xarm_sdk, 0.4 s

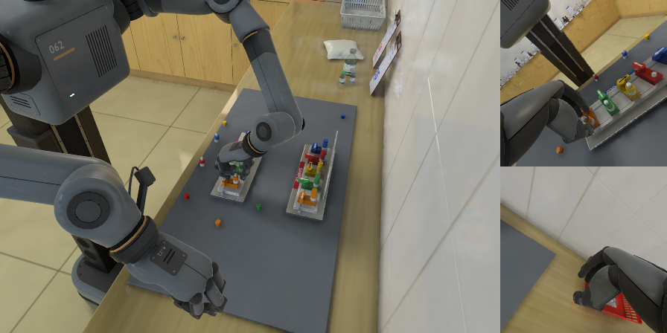R 611 -352 250, 1 1 -100, 100 3 1, 28, tips 17 24 123, 25 68 125, 6 69 124, -13 40 67. L 477 60 82, 0 1 -100, 100 8 0, 23, tips 17 -26 124, 25 -66 124, 6 -66 125, -13 -40 63. Base. Camera 786 -546 755, -29 66 -69, 92 40 0
right.set_servo_cartesian([610.9, -352.3, 250.1, 179.5, -0.5, 91.9])
right.set_gripper_position(244)
right.move_thumb(16.7, 24.5, 123.3)
right.move_index(25.5, 68.4, 125.1)
right.move_middle(5.6, 68.7, 124.5)
right.move_ring(-13.1, 40.2, 66.5)
left.set_servo_cartesian([476.9, 59.7, 81.7, 179.9, -0.3, 94.6])
left.set_gripper_position(206)
left.move_thumb(16.8, -26.2, 123.5)
left.move_index(25.2, -65.6, 124.1)
left.move_middle(5.6, -66.2, 124.8)
left.move_ring(-13.2, -40.5, 63.2)
base.move(0.0, 0.0, 0.0)

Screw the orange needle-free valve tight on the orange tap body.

right.set_servo_cartesian([611.3, -352.0, 250.2, 179.5, -0.4, 91.9])
right.set_gripper_position(245)
right.move_thumb(16.6, 24.5, 123.2)
right.move_index(25.4, 68.5, 125.0)
right.move_middle(5.6, 68.8, 124.4)
right.move_ring(-13.3, 39.8, 66.3)
left.set_servo_cartesian([475.0, 60.7, 81.3, 179.7, -0.2, 141.4])
left.set_gripper_position(202)
left.move_thumb(16.8, -26.9, 123.9)
left.move_index(25.6, -65.8, 124.1)
left.move_middle(5.6, -66.2, 124.7)
left.move_ring(-13.1, -40.1, 66.2)
